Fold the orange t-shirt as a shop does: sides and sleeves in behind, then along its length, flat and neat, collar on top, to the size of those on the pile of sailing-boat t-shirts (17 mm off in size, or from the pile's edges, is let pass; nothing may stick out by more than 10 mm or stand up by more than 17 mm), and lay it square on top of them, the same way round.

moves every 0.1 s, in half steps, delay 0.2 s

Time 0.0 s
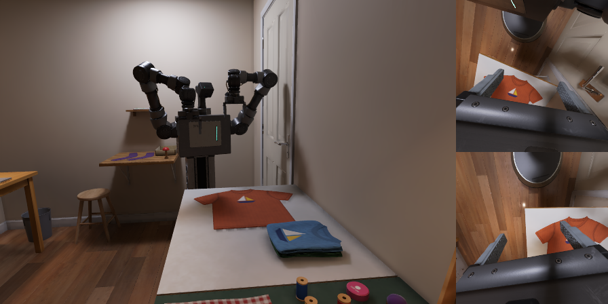C511 R442540601500600500595500530110e380452622 L507520644500600500595500530110e564459676

hold
B500500498
B500500491
B500500482
B500500473
B500500465
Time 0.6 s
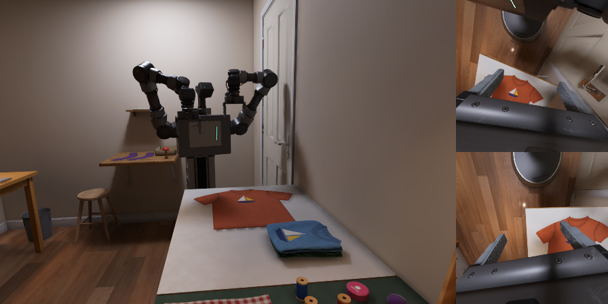C511 R440540601500600500596500527110e378452623 L506520642500600500596500527110e563459673

R498500500 B500500456
R498500500 L498500500 B500500449
B500500442
B500500436
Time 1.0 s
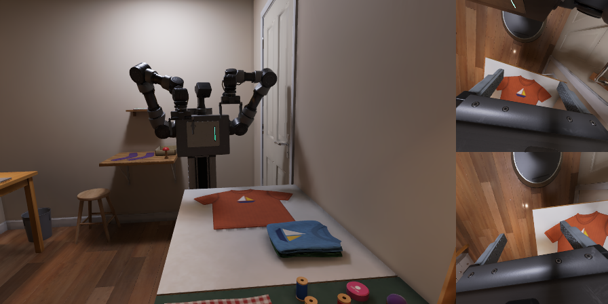C511 R428540603500600500599500515110e369452633 L499520635500600500599500515110e559459659

R498500502 B500500430
B500500426
L498500500 B500500423
B500500419
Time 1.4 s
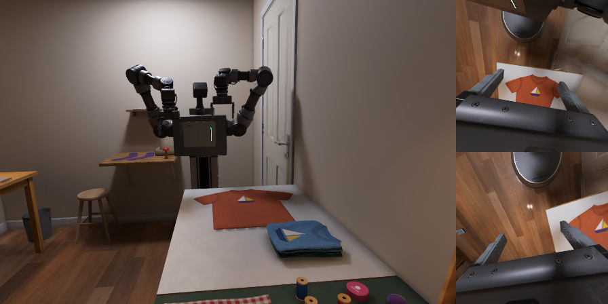C511 R409540609500600500600500495110e358452650 L485520627500600500600500495110e549459638

B500500416
B500500416
B500500416
B500500417
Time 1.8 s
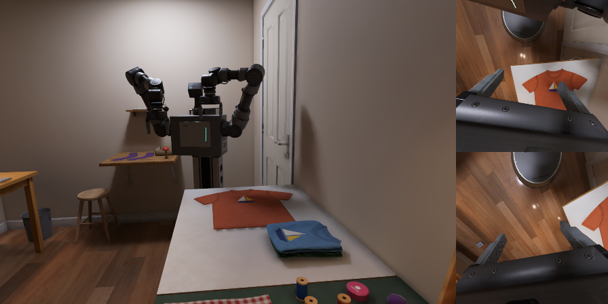C511 R389540621500600500596500471110e349452674 L467520620500600500596500471110e532459615

B500500418
B500500422
B500500426
B500500431
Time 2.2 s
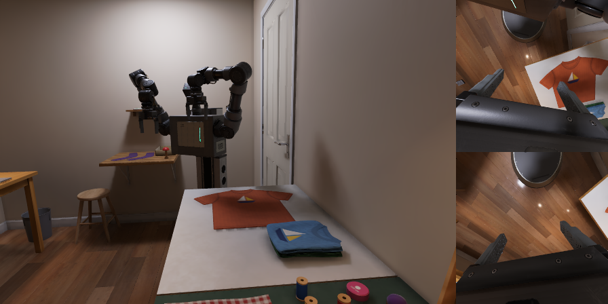C511 R372540638500600500586500449110e346452699 L447520618500600500586500449110e509459597

B500500436
B500500442
B500500450
B500500456
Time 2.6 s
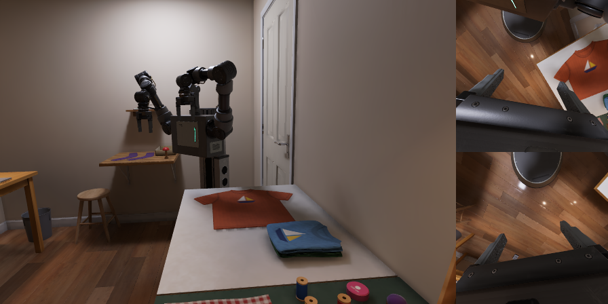C511 R362540654500600500574500433110e348452718 L432520620500600500574500433110e489459588

B500500465
L502500498 B500500473
B500500482
R502500498 B500500491
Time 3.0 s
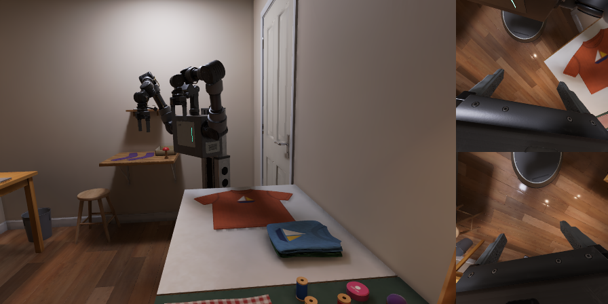C511 R358540664500600500567500425110e351452729 L424520622500600500567500425110e477459584

R502500496 L502498500 B502500498
B508500500
R498500498 L500500498 B516500500
B523500500
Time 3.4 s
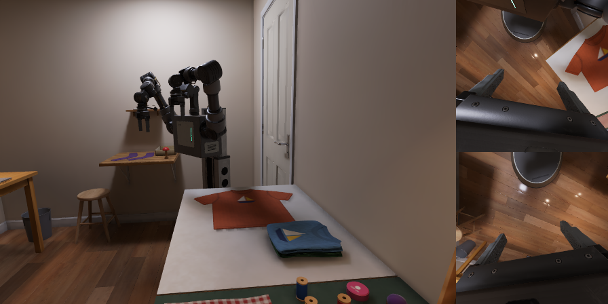C511 R357540664500600500565500424110e351452729 L422520622500600500565500424110e474459583

B531500501
B538500501
B545500501
B551500500
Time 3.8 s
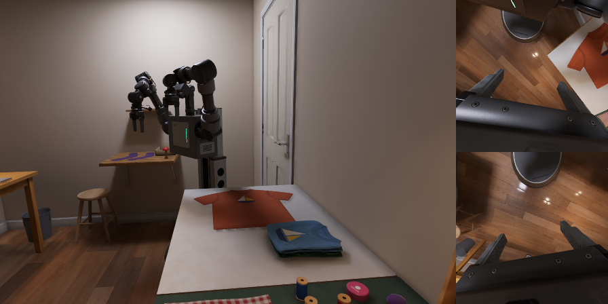C511 R347540656500600500565500424110e342452721 L413520613500600500565500424110e465459574

B556500500
B561500500
B566500501
B569500501
